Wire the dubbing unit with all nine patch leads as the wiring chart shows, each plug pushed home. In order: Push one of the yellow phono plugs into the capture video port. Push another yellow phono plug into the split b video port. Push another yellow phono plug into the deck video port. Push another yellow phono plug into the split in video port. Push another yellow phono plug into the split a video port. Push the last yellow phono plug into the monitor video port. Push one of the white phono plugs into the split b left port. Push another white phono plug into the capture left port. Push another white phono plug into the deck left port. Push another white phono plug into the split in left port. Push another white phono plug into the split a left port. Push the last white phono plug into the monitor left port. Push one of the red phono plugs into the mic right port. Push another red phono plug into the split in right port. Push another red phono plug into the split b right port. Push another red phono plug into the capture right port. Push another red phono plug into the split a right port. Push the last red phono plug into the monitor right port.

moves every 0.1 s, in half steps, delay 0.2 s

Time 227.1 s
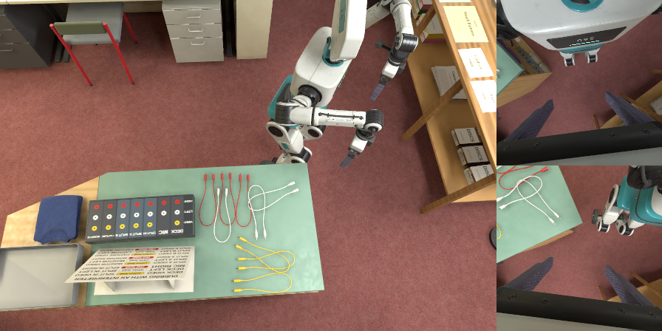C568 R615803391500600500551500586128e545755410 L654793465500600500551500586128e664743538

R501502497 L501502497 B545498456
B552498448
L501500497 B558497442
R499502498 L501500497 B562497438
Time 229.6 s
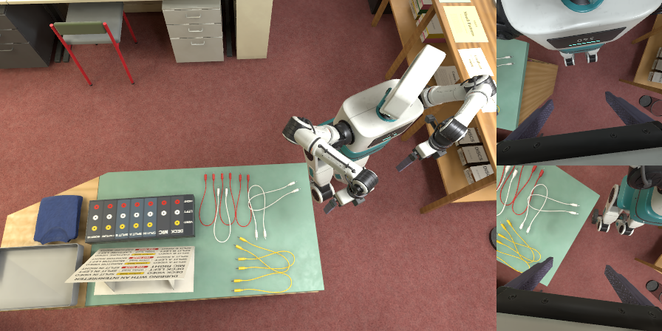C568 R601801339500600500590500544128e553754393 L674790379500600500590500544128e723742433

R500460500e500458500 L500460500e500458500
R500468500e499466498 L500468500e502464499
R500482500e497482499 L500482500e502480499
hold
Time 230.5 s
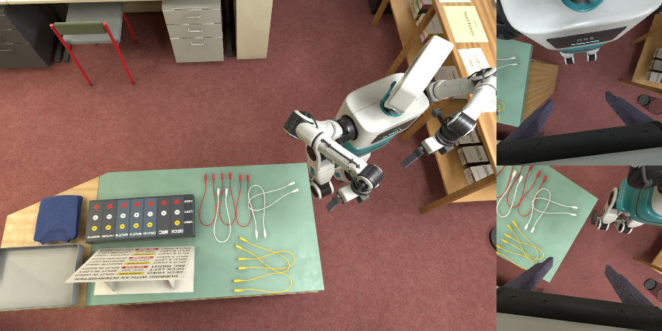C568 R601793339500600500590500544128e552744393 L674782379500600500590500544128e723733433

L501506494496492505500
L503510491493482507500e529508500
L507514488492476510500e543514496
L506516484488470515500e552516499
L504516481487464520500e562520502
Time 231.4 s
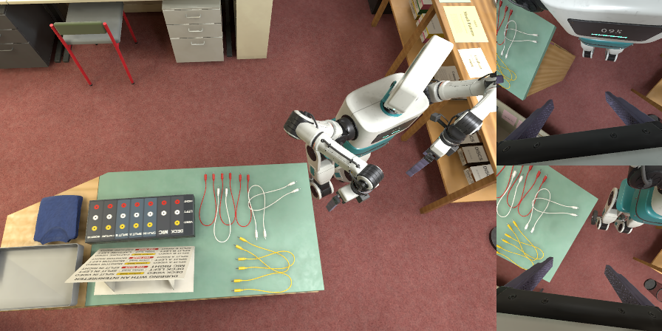C568 R601793339500600500590500544128e552744393 L675788373480596480560528575128e744740434

L493496490488456544500e575548520
L494490494489460545500e569550521
L493486500490464547500e563550526
L493484504495468547500e555550526
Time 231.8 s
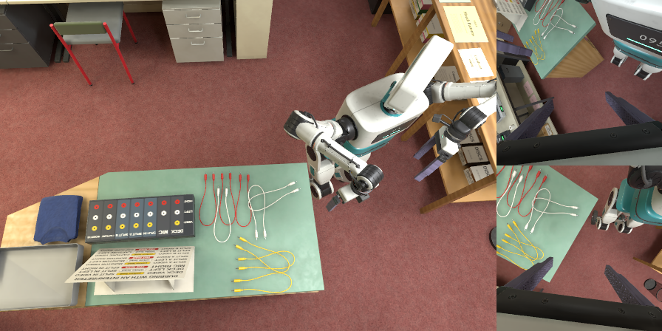C568 R601793339500600500590500544128e552744393 L674788371463585463524548584128e760750438

L494482509497472543500e545544525
L495482511498478537500e537538523
L495486511498484530500e528532520
L497490509500490522500e520524516
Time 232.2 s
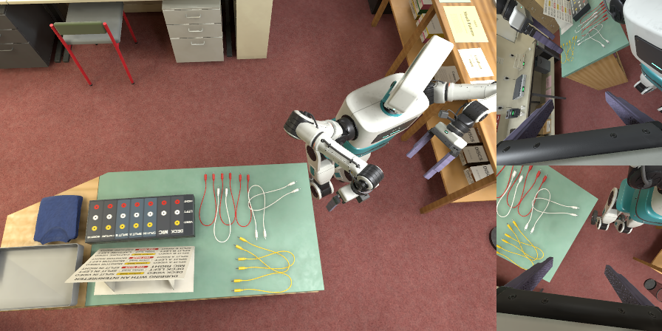C568 R601793339500600500590500544128e552744393 L672783372446566447483553583128e771760444

L499492506500494514500e511514509
hold
hold
hold
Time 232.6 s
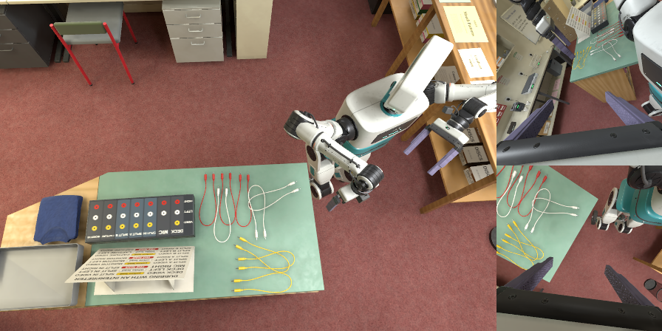C568 R601793339500600500590500544128e552744393 L672782373442559444472551582128e774763446

R498502497
R494504487494498502500
R483508468485498503500e495500511
R470512448477496505500e493498519 L498500501
R458512429468490509500e491502523
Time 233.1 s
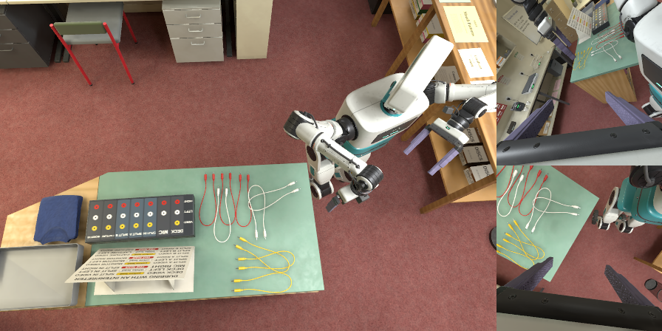C568 R599794335499600495589503545128e552745394 L672782373442559444473551582128e774763446

R445508414459486515500e487504528 L500500500
R432502401453480519500e483506533
R422492396450474526500e481508537
R417482399448468534500e479512540
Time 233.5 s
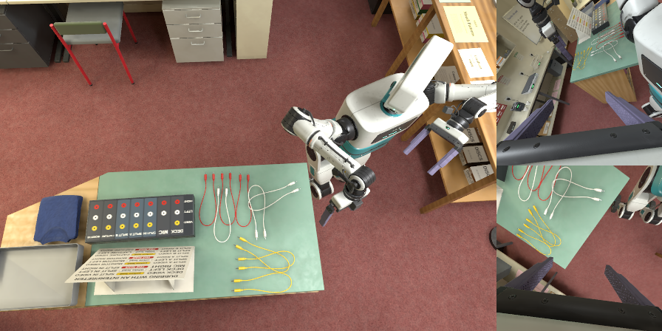C568 R589796320492595471584522549128e549745399 L672782373442559444473551582128e774763446

R420472404448460541500e478514543
R429466415452454546500e477516544
R445464431455452551500e477518544
R463466448457448555500e478522546
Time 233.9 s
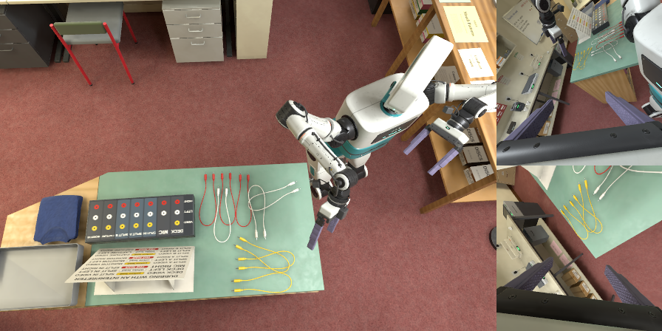C568 R571792298482573434558562553128e544748408 L672782374442559444473551582128e774763446

R486472464463446556500e479524545
R507482481468446557500e480526539
R524494496473448554500e483526535
R536502507478452546500e484524530
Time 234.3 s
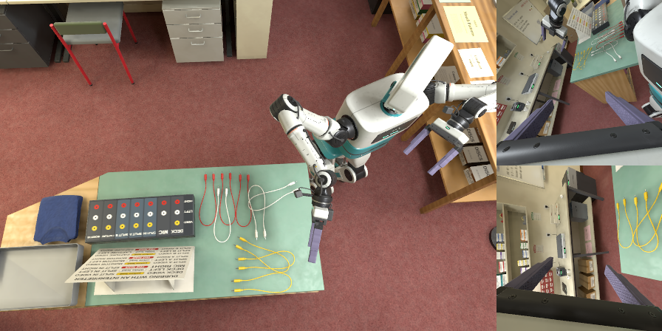C568 R565785287492541409497591541128e540754417 L672782374442559444473551582128e774764446

R542510513480456539500e486522526
R541516518486462533500e489520519
R537516519489470527500e492516517
R529512514492478517500e495510511
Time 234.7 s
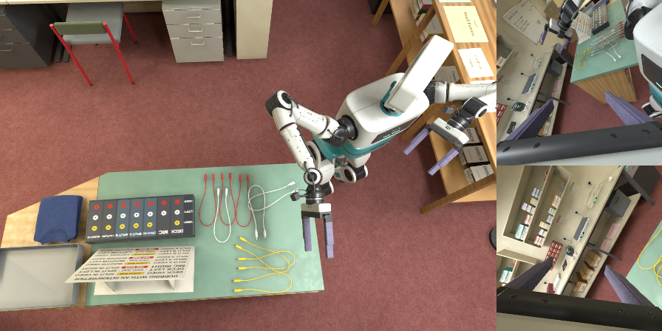C568 R574787290514527405457588519128e537759423 L672782374442559444473551582128e774763446

R517508511497488509500e497506507
Re501500504
hold
R501500497500500500500
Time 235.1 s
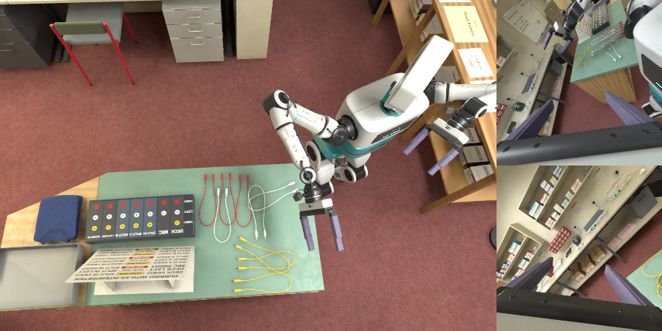C568 R578789292522525406448585511128e536761425 L672782374442559444473551582128e774763446

hold
R500500500
R500496500498498501500
R499488496496496501500
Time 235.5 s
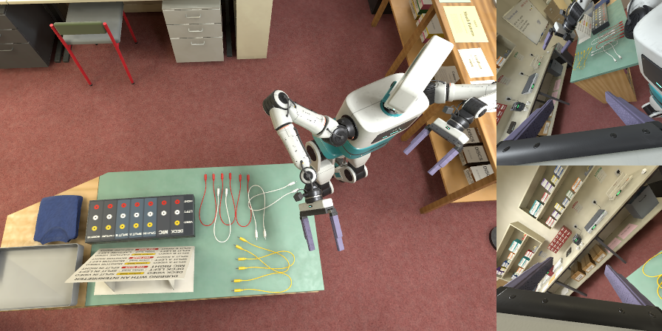C568 R578789292522525406448585511128e536761425 L672782373442559444473551582128e774763446

R499478491489494502500
R499470488483488504500
R497460485477484505500
R499452484472482509500
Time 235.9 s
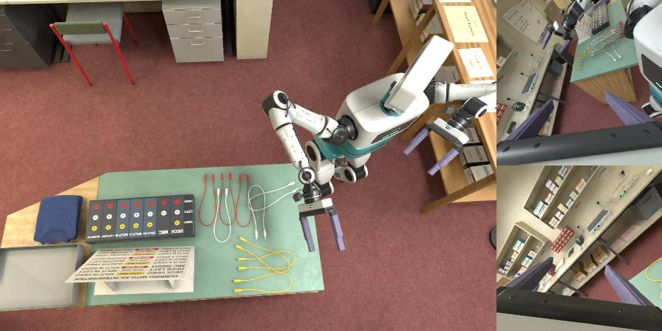C568 R578784291527518405446584501128e533764424 L672782374442559444473551582128e774763446

R502450484468480514500
R506454487464478519500
R509462489462474523500e473572467
R518472491461474528500e477578458
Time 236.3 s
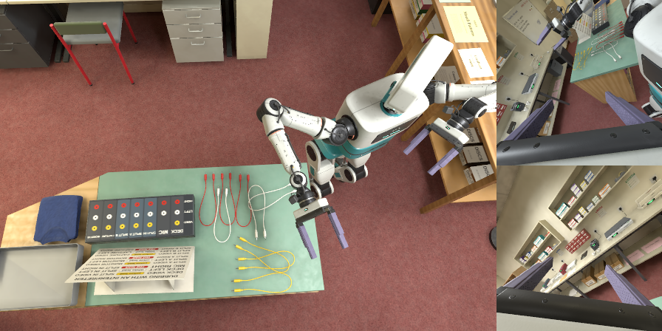C568 R579774287541499409439574472128e528776420 L672782374442559444473551582128e774763446

R528486491462474533500e483576449
R537500490461472538500e490566442
R546516489462472544500e498560432
R553532486465472549500e503556428
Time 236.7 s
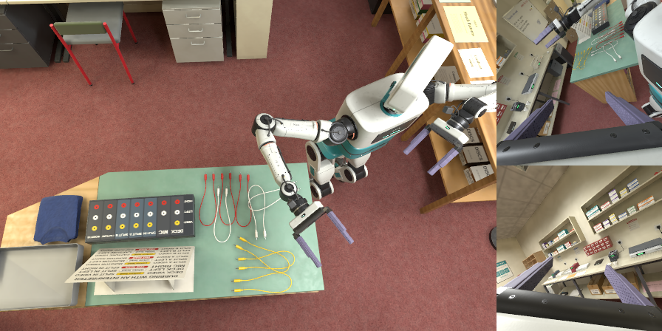C568 R583770286558487420434549444128e524792409 L672782374442559444473551582128e774763446

R556544482469472554500e511540423
R556556480469474559500e519526423 Le501504497
R551564476473476561500e521514426
R540562473477478563500e526502427 Le501502497
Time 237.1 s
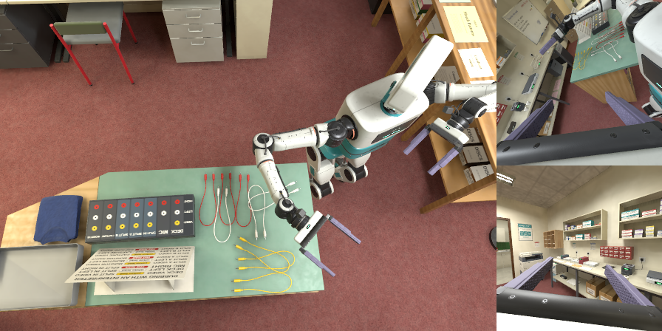C568 R597780281580499440440499420128e526801392 L672782373442559444473551582128e774764446

R526562471480482564500e526492435
R513554470482486563500
R497548471487490559500
R483538471489494555500e530478454
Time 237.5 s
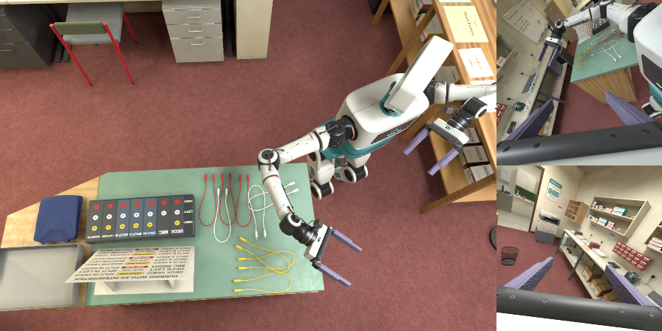C568 R603792276582526449460464416128e532800377 L672782373442559444473551582128e774764446

R474524472491496552500e525468465 Le498496501
R467516476494498545500e523466473
R464506478495500539500e521470477
R470502484497502531500e514476488
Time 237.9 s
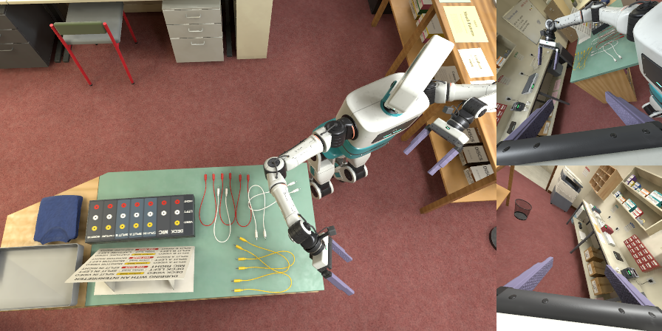C568 R599799270569553451483446418128e538794369 L672782373442559444473551582128e774764446

R477502491497502521500
R485498496498502511500
R493498497501502504500
hold
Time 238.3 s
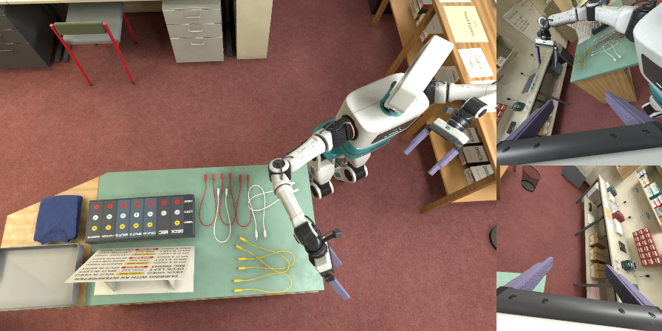C568 R593800267556565449494441419128e540790367 L672782374442559444473551582128e774764446

hold
hold
R488506501502504503495
R471514503504508507481
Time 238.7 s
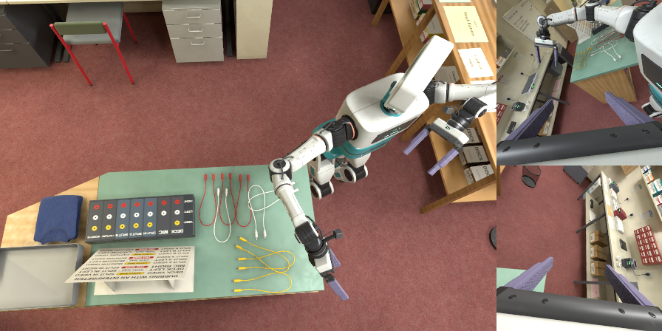C568 R592800267555566449494441419128e541790366 L672782374442559444473551582128e774764446

R447524507509514511500
R426532508513518516466
R415536509515520519500
R410538512517522522481
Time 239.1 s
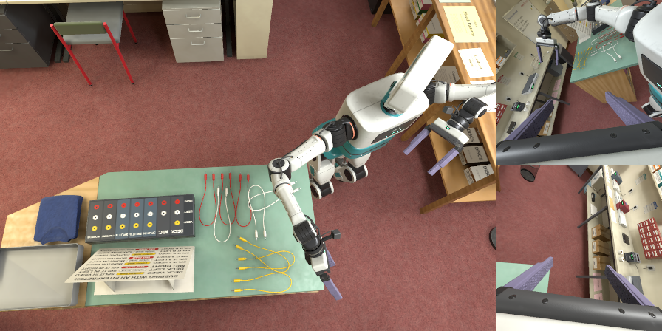C568 R584804268547572448492445417109e539791368 L672782374442559444473551582128e774764446

R408538513517522522500
R408538510519522521485
R408540513520520523500
R409538515520520523484
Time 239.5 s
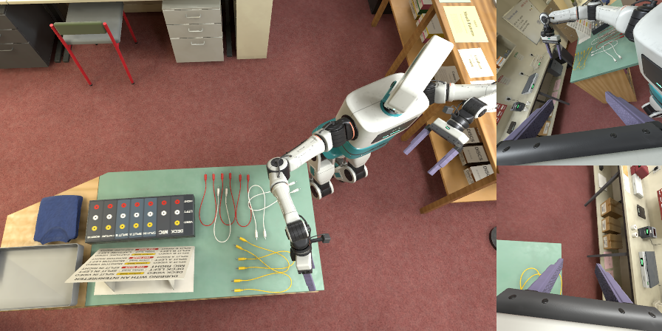C568 R561813271524585453484456412064e539791368 L672782374442559444473551582128e774764446

R408538513520520523500
R409538515520518523486
R410538516520518523500
R410538519520518523494e514486488
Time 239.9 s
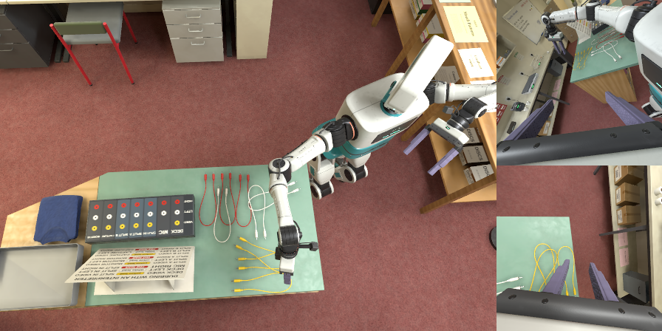C568 R540822274503594465478467408034e541789366 L672782374442559444473551582128e774764446

R416538529522516522500
R419540541522516522500
R427546553523516523500
R429548564523514523500
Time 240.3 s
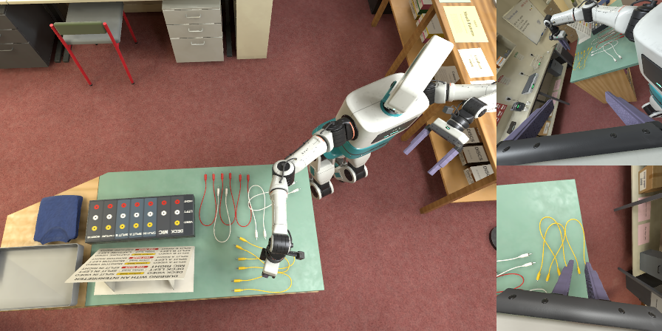C568 R521830281484597482470478407028e543788363 L672782374442559444473551582128e774764446

R430546565524514522500
R433548566526514521500
R440546561523512521500
R445544555522510519500
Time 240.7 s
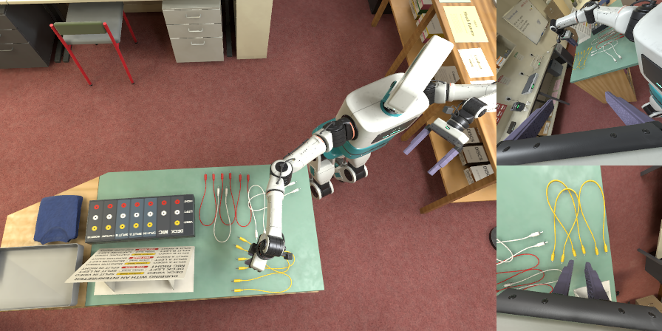C568 R506841295466594503463490408028e541792366 L672782374442559444473551582128e774764446

R458540542519508514500
R474536527515506512500
R491526511510504508500
R498516504
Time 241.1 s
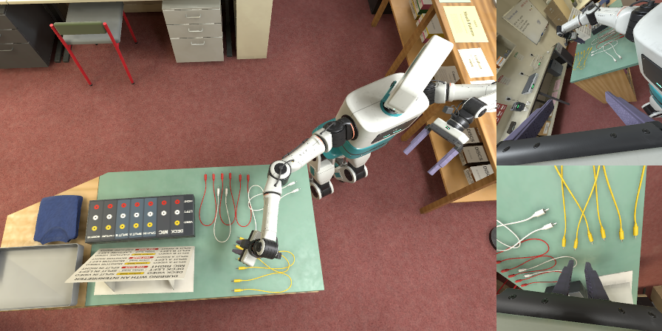C568 R496850305456588519458498409028e540795366 L672782374442559444473551582128e774764446

R500506500501500502500
hold
hold
hold
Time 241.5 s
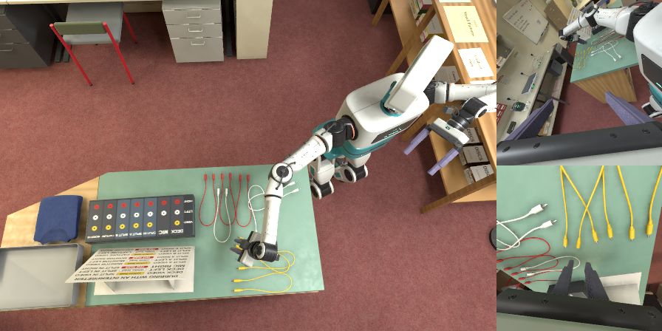C568 R496853305454586521457500410028e541795365 L672782374442559444473551582128e774764446

R507512500499504498500
R514528500499510498500
R519548499502516499500
R522564500502516499500
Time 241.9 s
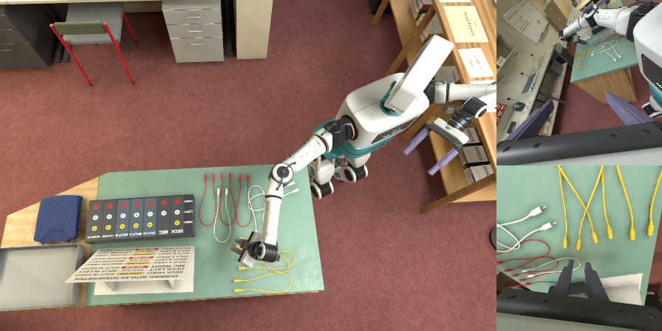C568 R498855305456587522454499411028e542796364 L672782374442559444473551582128e774764446

R516562499500512500500
R507548500
R504530499
R502516499
